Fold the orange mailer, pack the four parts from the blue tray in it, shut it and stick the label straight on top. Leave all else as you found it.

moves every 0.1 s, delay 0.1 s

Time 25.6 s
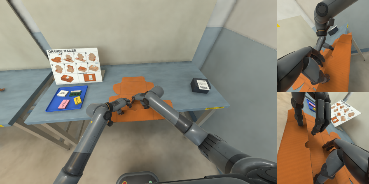C547 R504658361498600503418497558096t517488621i529606623m506610624r482607621e577613276 L481646342524594525434535433044t517483623i526423625m506423624r485423621e430625233

R502517499 Lt493497500
Rm500489502
Rt503505501m500489502
hold
Rm500488502
Lt493497499
Rm500487503
Rm500486503
Lt492497499
hold
Rm500485502
hold
Rm500484502
Lt493497499
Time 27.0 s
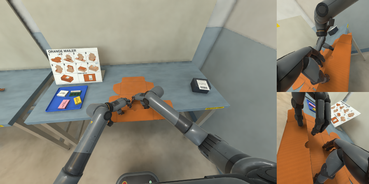C547 R504658361498600503418496557096t517487621i529606623m506608624r482607621e577613276 L481646342525594525434535433044t517483624i526423625m506423624r485423621e430625233

hold
Rm500484502
Rt502505501
hold
Rm500484503
hold
hold
hold
hold
Lt493498499
hold
hold
hold
hold
Lt494497500
hold
hold
Rm500484502
hold
hold
hold
hold
Lt494498500
Rm500483502
hold
hold
hold
hold
Rt501505501
hold
Rm500483503 Lt494498499
hold
hold
hold
Rm500483502
hold
hold
hold
hold
Rt502505501
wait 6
Rm500483501
Lt495498500
hold
Rm500485502
hold
hold
Rm500486502
Rm500487502
hold
Rm500487503
Rm500488503
hold
hold
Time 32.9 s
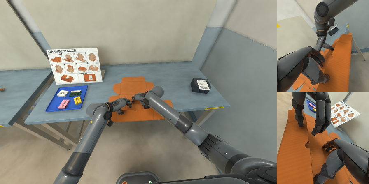C547 R504658361497600504418496557096t517487621i529606623m506606625r482607621e577613276 L481646342525594525434535433044t517483623i526423625m506423624r485423621e430625233

Rm500489502 Lt494498499
hold
hold
hold
Rm500490502
hold
hold
Rm500491502 Lt494498500
hold
hold
hold
Rm500492502
hold
Rt503504501
hold
Rm500493502
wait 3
Rm500494501 L496496502t494500500i500498500m500498500r500498500
L495484498t494507500i501493500m500493500r499493500
L493476495t496511499i501491500m500491500r499491500
Rm500495502 L490474494t499511499
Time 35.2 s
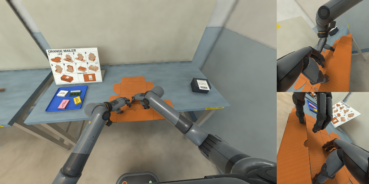C547 R504658361498600503418496557096t517487621i529606623m506605624r482607621e577613275 L480642341525594525434535434048t513485624i527420625m506420624r484420621e429624232

L480477499t501508499
Rm500496502 L469482507t503503500
L460488514500500499500t504499500e483494508
R503515499 L456494521501500498500t504497501e485493510
R503505498 L458502530504500495500e488494512
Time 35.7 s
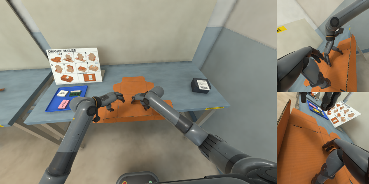C547 R504658361498600503418496557096t517487621i529606623m506606624r482607621e578613275 L467630341525593526434536434065t514496623i527414625m506414624r484414621e422622233

R502494495t502504501m500496502 L462508538508499491500e493496515
R500489482 L467511542511499489500e499498518
R498488469499501499500t498498500m500500501 L472511543513498488500
R497497463t498496500m500504499 L475513542513498488500
R497508467500501500500 L478518541512498489500
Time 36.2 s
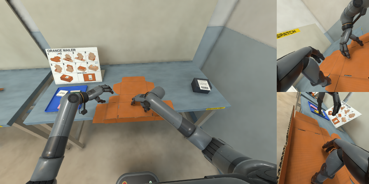C547 R504654350499600501419499558096t518490622i529606623m506603626r482607621e582615267 L447634363541581542444559442063t517493624i527414625m506414624r484414621e420619245

R498516481 L486526535509499492500
R499519495m500501499 L495531527505499495500
R500513500502500500500 L501530518
R502512498504500499500m500503500 L504525512
R502511498507500499500 L502515507
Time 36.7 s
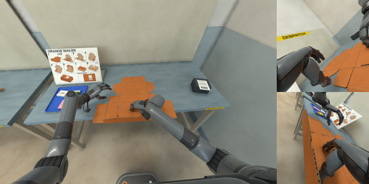C547 R502658343497600504419495559096t517487622i529606623m506605624r482607621e582617262 L442646378549570551452571448063t517493624i527414625m506414624r484414621e424617258

R502511498509500500500m500503500
R502511498510500500500t500501500m500504500 L500502501
R502511498510500500500
R502511499510500500500m500504501
R502511500509500500500 L501502502
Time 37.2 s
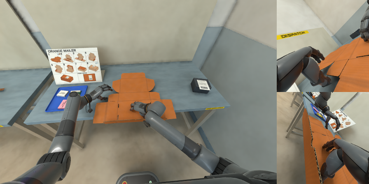C547 R502658343497597523419484557096t517486621i529606623m506607624r482607621e583620254 L443649379548571552452571448063t517493624i527414625m506414624r484414621e424616261

R502511501507500500500t500502501 L506502503500500500500
R502511501505500500500 L511502504
R502511502 L514502506
Rm500501500 L515502506
L513502505
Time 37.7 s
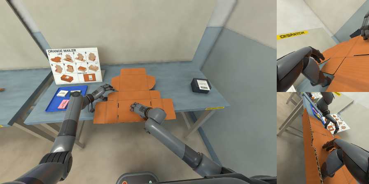C547 R502658342496594535420476555096t516487622i529606623m506608625r482607621e583621248 L448649381548571552452571449063t517493624i527414625m506414624r484414621e427616262

L510502504
L507502504
Rt501503501m500501500 Lt502497500
Rm500500501 Lt503496500
Rm500500501 L504501502t504495500
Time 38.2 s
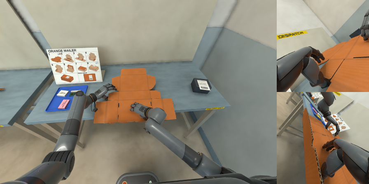C547 R503658343497594535420476555096t516486621i529606623m506608625r482607621e583621248 L451650381548571552451571449066t514496623i527414625m506414624r484414621e428616262

Rm500499500 Lt503498500i500503500m500503500r500503500
R503511502 L504499501499501501500i500505500m500505500r500505500
Rt502504501 L505497500499502503500t502500501i500505500m500505500
L505494499499504507500i500505500m500505500r500505500
Rt502504501m500498501 L505492498498506510500i500505500m500505500r500505500
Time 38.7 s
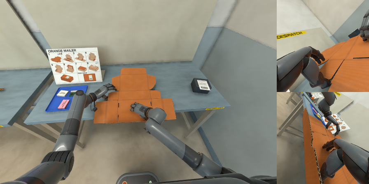C547 R503659342496593535420476555096t517486621i529606623m506609624r482607621e583621247 L451649381548572550449569449061t514496623i527418625m506418624r484418621e427616262

L506491497498508512500i500505500m500505500r500505500
Rt501505501m500497502 L506490497498509513500t502498500i500505500m500505500r500505500
Rm500496502 L507490498498509513500i500505500m500505500r500505500
Rt501506502m500495502 L507491499497508513500i500505500m500505500r500505500
R502510503497500499500 L507495500496508513500i500505500m500505500r500505500
